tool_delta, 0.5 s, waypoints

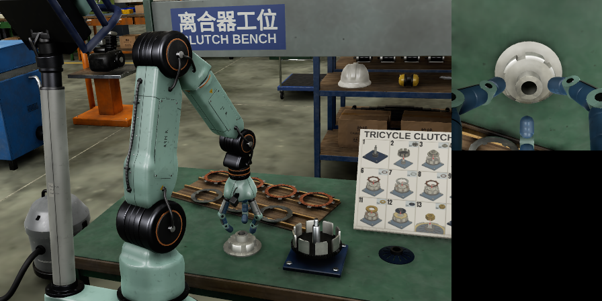R 0 702 1307, 0 100 0, -74 0 67, 55, tips 0 -36 147, 31 18 146, -31 18 147. Base. Camera 772, -2 34 94, 100 7 0

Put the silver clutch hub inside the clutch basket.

R503502527500500500501i500500500m500500500 B500500500
